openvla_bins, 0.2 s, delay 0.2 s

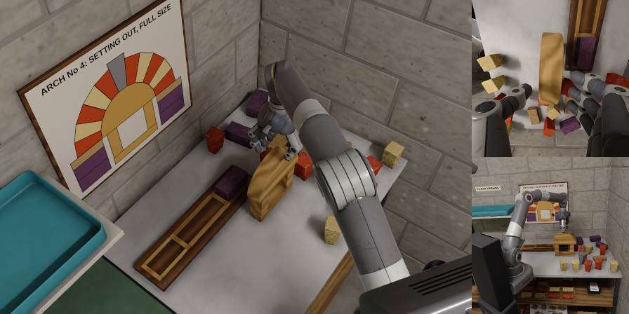R 121 -28 1434, 0 64 77, -78 -48 40, 64, tips 0 -44 176, 30 43 178, 0 43 178, -30 43 178. Base. Camera 1376, -1 -64 -77

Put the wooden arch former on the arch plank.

128 129 129 128 128 128 107 128 128 128 128 128 128 128 128 128 128 128 128 128 128 128
